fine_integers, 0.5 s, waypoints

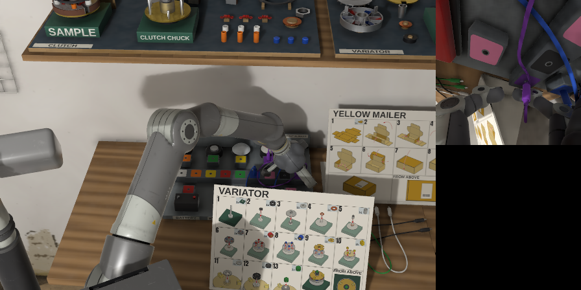R 393 -703 916, -10 -54 -84, 99 -11 -5, 13, tips 0 -19 158, 30 124 157, 0 17 160, -30 123 159. Base. Camera -694 62 2160, 71 -29 -64, -40 -92 -2
39320,-70300,91598,20145,18243,-6487,1278,0,-1927,15808,3034,12437,15707,0,1681,16002,-3034,12289,15863,0,0,0

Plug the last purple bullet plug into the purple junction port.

39314,-70337,91482,19830,17795,-6617,1247,0,-1874,15795,3034,12469,15678,0,1644,15982,-3034,12664,15494,0,0,-1
